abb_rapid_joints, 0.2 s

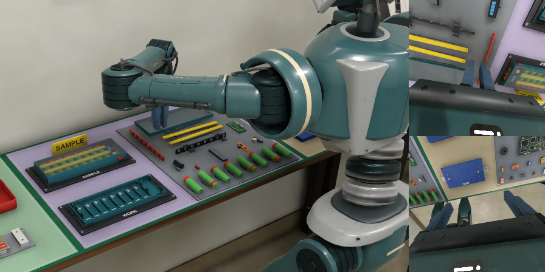R joints -11 112 21 131 -67 82 -134, 312 -310 241, 0 0 -100, 0 -100 0, 110. L joints 83 42 -94 94 -96 82 -127, 485 197 77, -1 0 -100, 0 100 0, 13. Torso joints 391. Base. Camera -739 1025 934, 67 -54 -52, -60 -80 5
T_ROB_R: MoveAbsJ [-10.8,112.4,21.1,131.4,-67.2,82.2,-133.9], vmax, fine, tool0;
T_ROB_R: g_MoveTo 110.0;
T_ROB_L: MoveAbsJ [82.9,42.0,-93.9,94.2,-95.6,81.8,-127.4], vmax, fine, tool0;
T_ROB_L: g_MoveTo 12.6;
Set_torso [390.5];
Set_base [0.0,0.0,0.0];

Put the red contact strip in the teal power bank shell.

T_ROB_R: MoveAbsJ [-10.0,111.6,20.5,131.3,-67.6,83.0,-134.3], vmax, fine, tool0;
T_ROB_L: MoveAbsJ [81.2,41.9,-94.6,93.1,-97.0,79.9,-128.0], vmax, fine, tool0;
Set_base [-0.2,0.1,0.0];
